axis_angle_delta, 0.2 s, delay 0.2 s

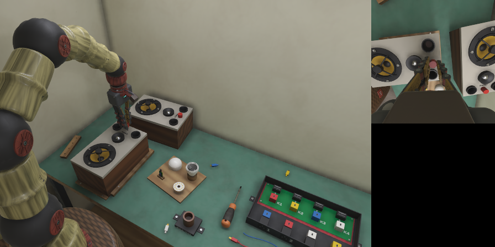R 555 276 177, 3 2 -100, 100 4 3, 20. Base. Camera -30 -477 954, 61 45 -65, 59 -81 0

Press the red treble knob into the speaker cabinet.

position: 0.0 -0.2 -0.3; rotation: -0.33 0.65 0.69 1.8; gripper: 0.9
base: 0.0 0.0 0.0
